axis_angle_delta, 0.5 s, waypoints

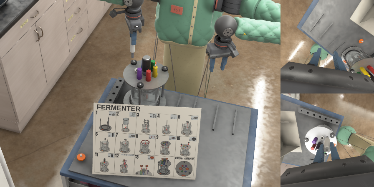R 578 -168 350, 0 0 -100, -88 -47 0, 20. L 588 212 289, 0 0 -100, 46 -89 0, 40. Base. Camera 1897 184 1304, -71 -17 -68, -25 97 2

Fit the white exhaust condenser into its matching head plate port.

right position: 2.4 3.0 -3.2; rotation: -0.02 -1.00 0.02 0.2; gripper: 0.0
left position: 0.0 0.1 0.0
base: 0.0 0.0 0.0
